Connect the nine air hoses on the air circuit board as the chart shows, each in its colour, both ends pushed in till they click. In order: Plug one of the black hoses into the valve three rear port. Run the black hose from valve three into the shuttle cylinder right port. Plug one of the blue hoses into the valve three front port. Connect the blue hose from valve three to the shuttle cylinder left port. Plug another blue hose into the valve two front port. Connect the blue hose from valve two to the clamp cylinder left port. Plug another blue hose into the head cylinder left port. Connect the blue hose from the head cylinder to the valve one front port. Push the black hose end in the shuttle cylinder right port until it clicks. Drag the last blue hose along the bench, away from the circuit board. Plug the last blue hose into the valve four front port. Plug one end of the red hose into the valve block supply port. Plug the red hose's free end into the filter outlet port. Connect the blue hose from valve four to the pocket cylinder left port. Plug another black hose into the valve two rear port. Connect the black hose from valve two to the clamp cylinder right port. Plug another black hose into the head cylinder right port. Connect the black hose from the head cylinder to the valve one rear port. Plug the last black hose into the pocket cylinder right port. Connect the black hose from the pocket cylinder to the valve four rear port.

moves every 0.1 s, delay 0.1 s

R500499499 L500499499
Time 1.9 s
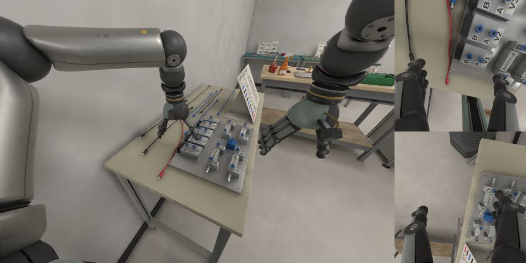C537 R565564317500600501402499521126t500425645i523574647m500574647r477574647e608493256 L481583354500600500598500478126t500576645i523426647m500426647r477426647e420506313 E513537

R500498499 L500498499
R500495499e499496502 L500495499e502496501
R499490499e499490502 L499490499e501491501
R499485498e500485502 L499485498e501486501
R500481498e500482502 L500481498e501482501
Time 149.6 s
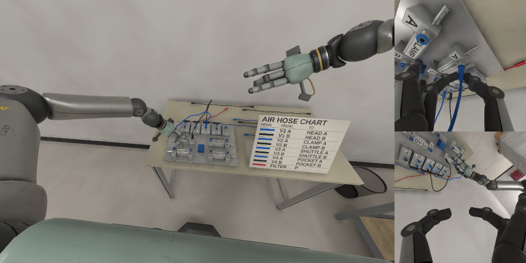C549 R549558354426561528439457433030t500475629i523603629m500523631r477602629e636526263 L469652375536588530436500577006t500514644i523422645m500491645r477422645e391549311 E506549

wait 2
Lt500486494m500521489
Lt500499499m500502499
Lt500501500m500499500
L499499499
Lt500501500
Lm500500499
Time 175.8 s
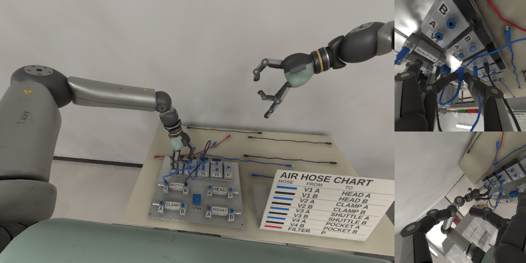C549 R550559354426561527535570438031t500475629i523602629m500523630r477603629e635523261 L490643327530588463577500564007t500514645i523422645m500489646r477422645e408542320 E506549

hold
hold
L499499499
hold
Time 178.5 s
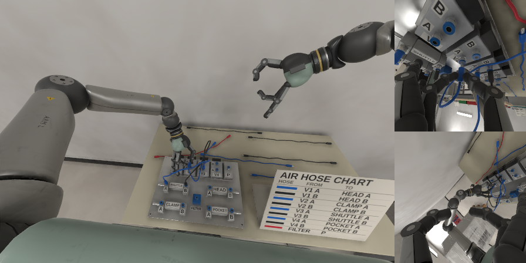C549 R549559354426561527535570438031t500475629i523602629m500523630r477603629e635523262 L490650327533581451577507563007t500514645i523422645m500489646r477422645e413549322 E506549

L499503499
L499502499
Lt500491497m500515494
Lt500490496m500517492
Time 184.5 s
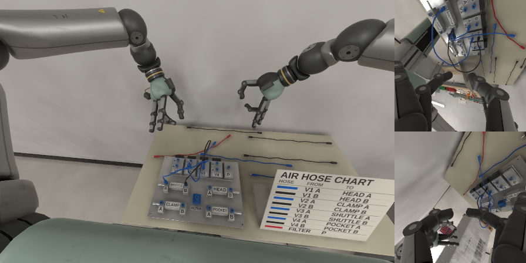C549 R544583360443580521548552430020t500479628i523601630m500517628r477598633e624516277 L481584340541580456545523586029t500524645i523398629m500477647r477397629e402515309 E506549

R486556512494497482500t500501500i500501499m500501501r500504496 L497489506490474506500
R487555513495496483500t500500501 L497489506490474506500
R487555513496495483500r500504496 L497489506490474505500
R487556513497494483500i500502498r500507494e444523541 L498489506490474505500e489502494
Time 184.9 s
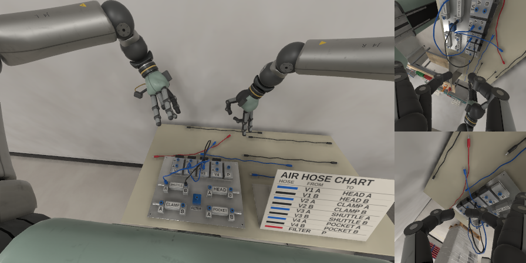C549 R539604365462592511561534428017t500481628i523601630m500516629r477598633e604516296 L480581343548579462512537592029t500524645i523398629m500477647r477397629e397520307 E506549

R486555513497493484500e444531537 L498489506489475504500e490500493
R487556512497492485500r500504496e442541533 L498488505488474504500
R488554512498492487500e447545525 L498490505488474503500
R489553510499492489500e448550519 L498489506488474503500
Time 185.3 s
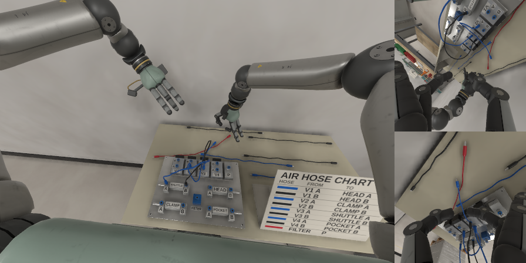C549 R533632372487599502575511435022t500480629i523601631m500519630r477603629e581529311 L479576347557577471470553579029t500524645i523398629m500477647r477397629e391522304 E506549

R493545506499494492500r500504497e462544512 L498489506487474502500
R497538502500497495500r500504496 L499489505486474501500
R500526500 L500489504486474501500
R501515499r500504497 L500489505486474501500
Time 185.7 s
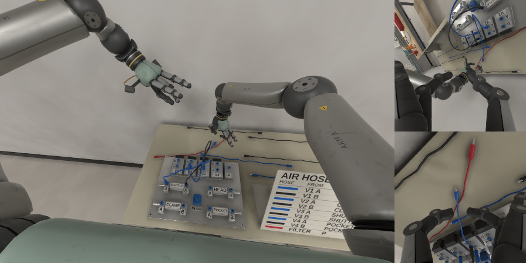C549 R530654375500600499581500442022t500479629i523601631m500519630r477600631e565547316 L478571350564574480442564550029t500524645i523398629m500477647r477397629e386527301 E506549

R502506499r500502498 L499489505485474500500
Rr500504497 L499489505485475499500
R501499499r500501499 L498490506485476498500
L498490506485476498500
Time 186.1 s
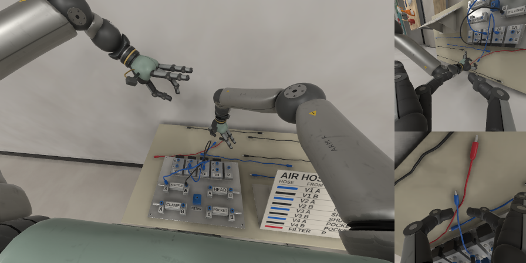C549 R530658375500600500581500442022t500479629i523601631m500519630r477602630e563550316 L478567353570571490430570509029t500524645i523398629m500477647r477397629e382531299 E506549

L499490505485476497500
Rr500502498 L500490504485477496500
L499490504485477496500
L499489505485477496500
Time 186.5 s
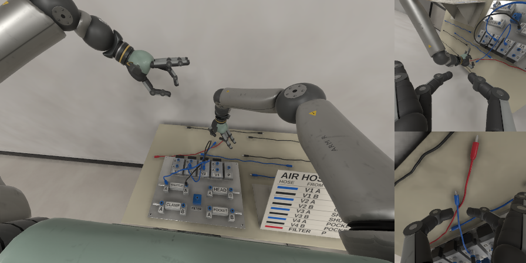C549 R530658375500600500581500442022t500479629i523601631m500519630r477601631e563550316 L477563356574567499435571474029t500524645i523398629m500477647r477397629e378535296 E506549

L499490505486478495500
L499492504487480495500
L500494502490486496500
L501495501494491497500
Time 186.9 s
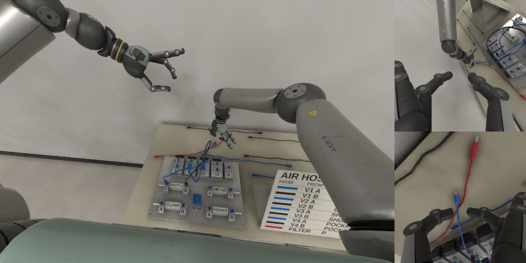C549 R530658375500600500581500442022t500479629i523601631m500519630r477601631e563550316 L476559360577563511457564436029t500524645i523398629m500477647r477397629e375538293 E506549

L501498500497496499500
hold
hold
hold
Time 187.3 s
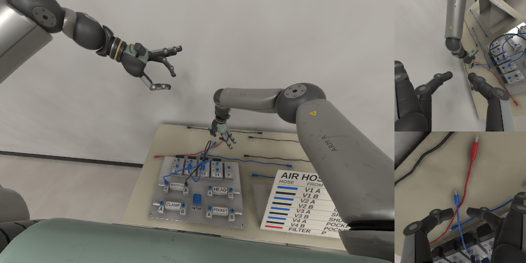C549 R530658375500600500581500442022t500479629i523601631m500519630r477601631e563550316 L476558360578561514464561429029t500524645i523398629m500477647r477397629e375539293 E506549

hold
R502499498 L502499498
L503499497
R502499498
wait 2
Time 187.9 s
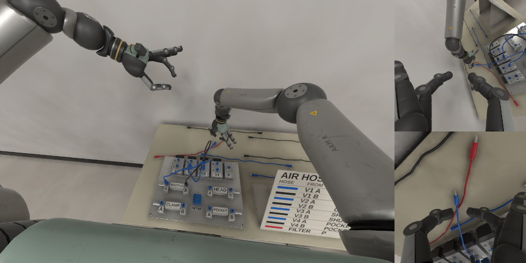C549 R530658375500600500581500442022t500479629i523601631m500519630r477601631e564550316 L476558360578561514464561429029t500524645i523398629m500477647r477397629e375539293 E506549

hold
R500502498501498499500
R499506499503496497500e494509500
R497512499506493494500e492513500
R497515500508492492500e490514500
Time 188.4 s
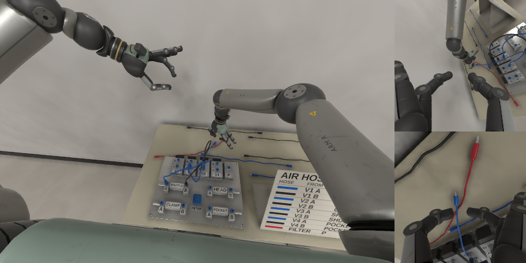C549 R530659375502600502583499444022t500479629i523601631m500519630r477601631e563551316 L476558360578561514464561429029t500524645i523398629m500477647r477397629e375539293 E506549

R496516500509492491500
R496517499508492492500
R497516500506493494500
R499515500504496496500
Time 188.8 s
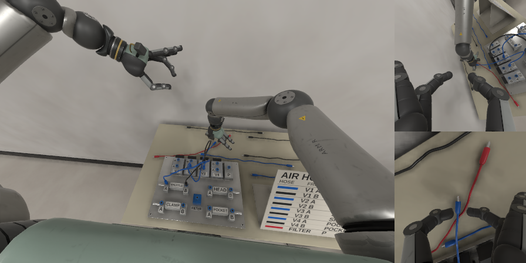C549 R528666376513598515589495454022t500479629i523601631m500519630r477601631e559555316 L476558360578561514464561429029t500524645i523398629m500477647r477397629e375539293 E506549

R500514499503498498500e494517499 L502499499
R501512499e499518498
R501509498
R501505498t500502500i500502498m500498500r500502498
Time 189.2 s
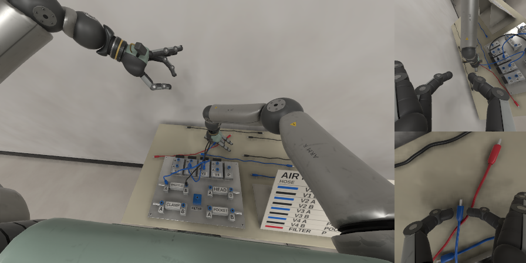C549 R528672376516597519590493458022t500479629i523601631m500519630r477601631e557561316 L476558360578561514464561429029t500524645i523398629m500477647r477397629e375539293 E506549

R501502498t500505500m500495500
R501501499
Rt500504500m500495500r500502498
Rt500504500m500495501
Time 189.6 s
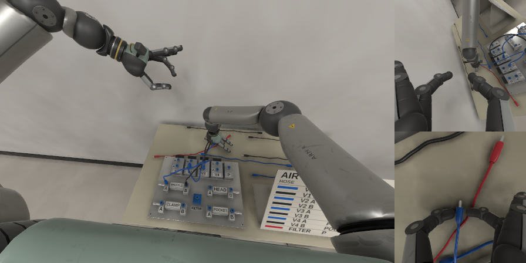C549 R528674376517597519590493458017t500482629i523600631m500517630r477601631e557562316 L476557360578561514464561429029t500524645i523398629m500477647r477397629e375539293 E506549

hold
Rt500503500m500501501
Rt500504499
Rt500501498m500496498
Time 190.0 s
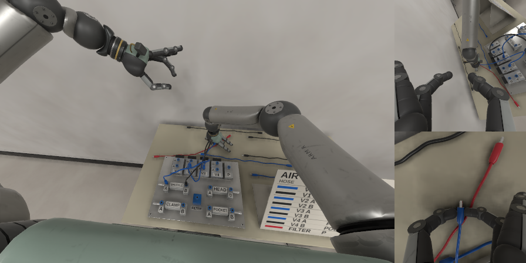C549 R528674377517597519590493457011t500486629i523600632m500514630r477600631e557562316 L476558360578561514464561429029t500524645i523398629m500477647r477397629e375539294 E506549

Rt500507495i500499500m500485493r500499500
R500501498t500511491i500497503m500477486r500497503
Rt500513491i500494505m500477485r500494505
Ri500494504m500477485r500494504
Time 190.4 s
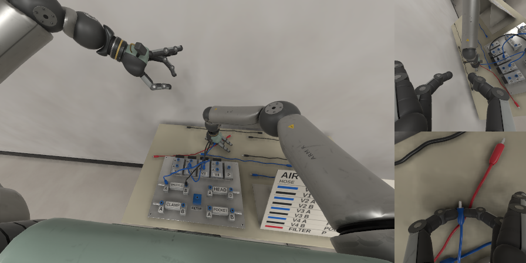C549 R528674377517597519590493458007t500488627i523597634m500513629r477597634e557563316 L476558360578561513464561429029t500524645i523398629m500477647r477397629e375539293 E506549

Ri500494504r500494504
Rt500513492i500495503r500494504
Ri500493504r500493504
hold
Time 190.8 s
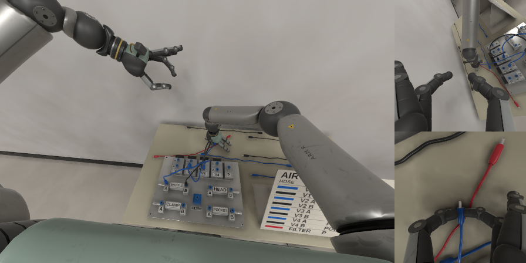C549 R528674377517597519590493458007t500488628i523590639m500512629r477594636e556563316 L476558360578561514464561429029t500524645i523398629m500477647r477397629e375539293 E506549

Rt500514491i500493504m500476484r500493504
R500501498500500501500i500494503r500493504
hold
R500500498i500496502r500493504
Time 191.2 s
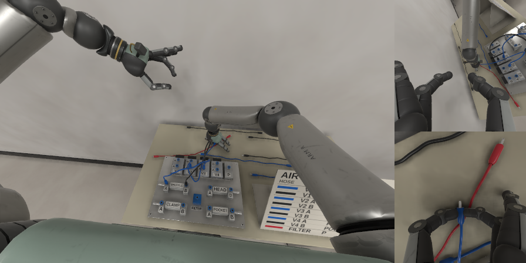C549 R528674376517597519590492458007t500488628i523583643m500512630r477592637e556563316 L476558360578561514464561429029t500524645i523398629m500477647r477397629e375539293 E506549

R499497498i500496502
R499491497
R500484495t500515490m500476483r500493504
R501475492t500513492m500477485r500494503
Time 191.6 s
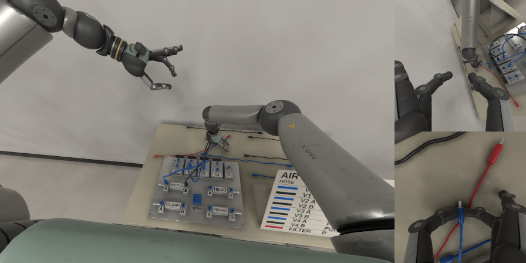C549 R527673376517597519590493458006t500488628i523579645m500512630r477587640e557561316 L476558360578561513464561429029t500524645i523398629m500477647r477397629e375539293 E506549

R500467489501501500500t500510494i500497501m500482489r500494503
R499461488503505500500t500507496m500488493r500494503
R498458490506509500500m500487493
R497457494511514501500t500509495i500501500m500484491r500496502
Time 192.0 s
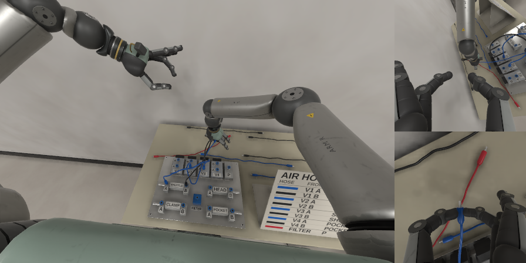C549 R527660372517596521589494455006t500488628i523576646m500512631r477581643e563551316 L476557360578561514464561429029t500524645i523398629m500477647r477397629e375539293 E506549

R496457497515518501500t500511493m500482488
R496457499517520502500t500512492m500480486r500499501
R495457500519520504500t500514491m500478484e495473497
R496458501520519505500t500515490m500476482e491467495
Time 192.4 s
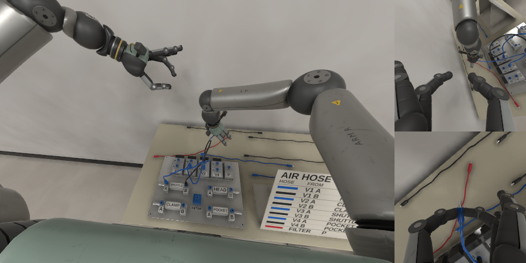C549 R525641371521591535575508434006t500488628i523577646m500512631r477577645e567541316 L476558360578561513464561429029t500524645i523398629m500477647r477397629e375539293 E506549

R496457500520518507500e489464493
R496456500521518509500e491467492 L503499500497499500500
R497456500522517511500i500500499e489468491 L506498502494498500500
R497459500522514512500e491471490 L511498506488497500500
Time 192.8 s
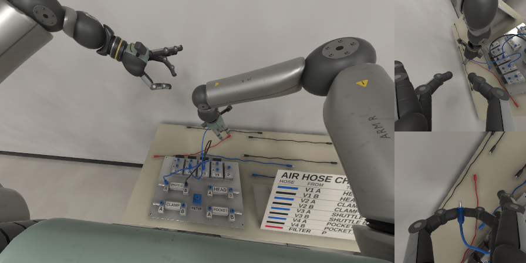C549 R523622373524580555552537423006t500488628i523577646m500512631r477578645e564526313 L477557360578562513465560428029t500524645i523398629m500477647r477397629e376538294 E506549

R497458501522512514500e490468487 L516497510482496500500
R497458501521511516500e492471487 L520497514478494500500
R497457501521510517500e491471485 L522497516475492501500
R497459500521508518500e495477487 L522497515475491502500e541481527
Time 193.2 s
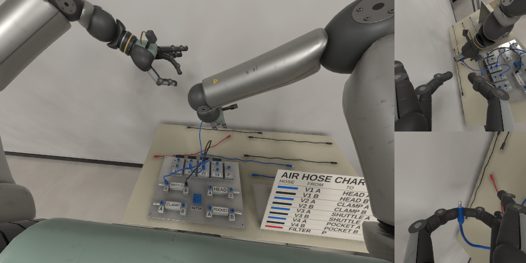C549 R521604374522564574527569433006t500488628i523577645m500512631r477578645e561512307 L482557365577563502470540414029t500524645i523398629m500477647r477397629e385535303 E506549

R497460500520505518500e502484490 L522496514476491503500e542475521
R497461499519503519500e508488493 L522495514477490505500e545472517
R497463500518502520500e510490494 L522496515478489505500e547472515
R498465500516500519500t500513491m500478484 L522498513481490505500e546477512
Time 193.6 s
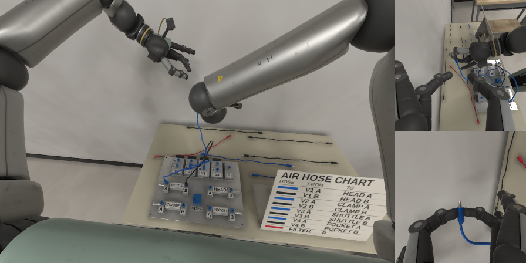C549 R519586374513544589500590455006t500488628i523577645m500512631r477578645e561503302 L491556372575565488482503402029t500524645i523398629m500477647r477397629e402525313 E506549

R498468500514499517500t500510494i500499501m500482489r500498500 L522501511484491505500
R498477500511499513500t500507496i500498501m500488493r500497501 L523506506488493504500
R499485499507499509500i500499501r500499500 L523512500493495503500
R499492499r500501500 L522518496
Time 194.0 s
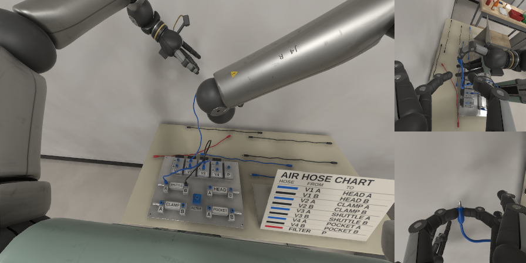C549 R517572375504528596476594474006t500488629i523577645m500512631r477576646e565499299 L500556377572566481495478403029t500524645i523398629m500477647r477397629e419519317 E506549

R499497499501500501500i500501500 L519517494499499500500
L515513494
R501500498 L510508495
L505503496
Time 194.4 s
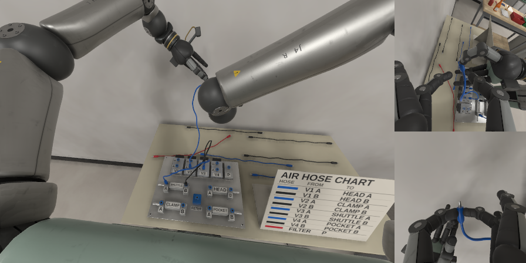C549 R517570375502525597473593476006t500488629i523577645m500512631r477577645e567499299 L508563376572567481498474403029t500524645i523398629m500477647r477397629e421524320 E506549

hold
hold
hold
hold
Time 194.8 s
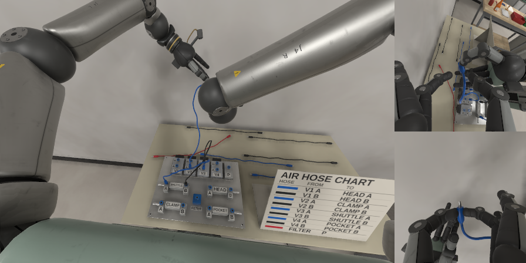C549 R517570375502525597473593476006t500488629i523577645m500512631r477577646e567499299 L509564376572567481498475403029t500524645i523398629m500477647r477397629e421526320 E506549

L501500498
hold
L501500498
hold
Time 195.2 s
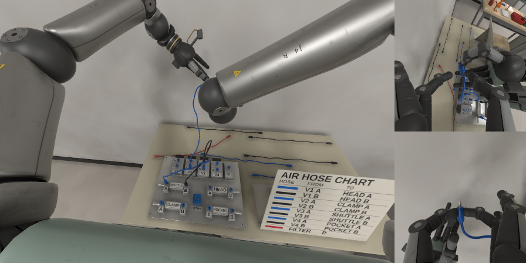C549 R517570375502525597473593476006t500488629i523577645m500512631r477577646e567499299 L509564376572567481498475403029t500524645i523398629m500477647r477397629e421526320 E506549

hold
hold
B498501500
B492505500
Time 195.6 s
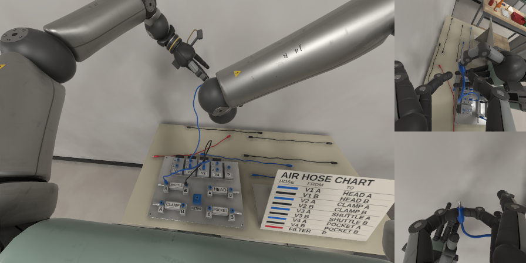C549 R517570375502525597473593476006t500488629i523577645m500512631r477577646e567499299 L509565376572567481498475403029t500524645i523398629m500477647r477397629e421526320 E506549

B483510500
B473515499
B463521499
B456525499
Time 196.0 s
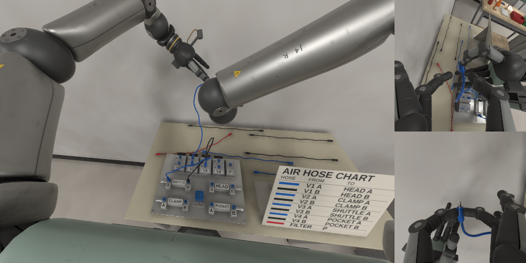C549 R517571374502526597472593476006t500488629i523577645m500512631r477577646e565499297 L509565375572567481498474403029t500524645i523398629m500477647r477397629e419526318 E506549

L497499495 B450528500
B447531500
B443533499
B443533498
